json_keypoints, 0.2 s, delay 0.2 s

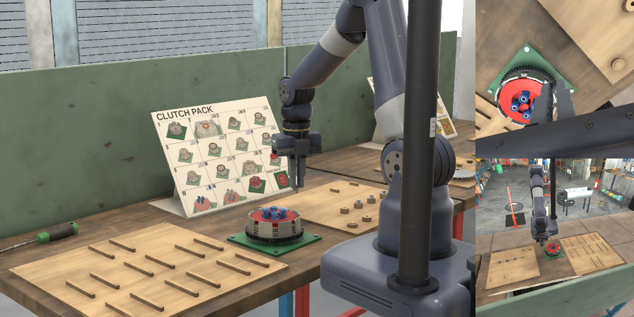R 424 -11 984, 0 -1 -100, -36 -93 1, 9. Base. Camera -756 1048 1422, 78 -58 -23, -60 -80 -2
{"arm": {"points": [424.4, -9.8, 1103.7, 429.4, 3.0, 983.6, 419.1, -24.1, 983.8]}, "base": [0.0, 0.0, 0.000]}

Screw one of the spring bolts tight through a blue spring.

{"arm": {"points": [420.8, 75.2, 1097.0, 422.2, 85.0, 977.0, 419.6, 65.1, 977.0]}, "base": [0.0, 0.1, 0.000]}
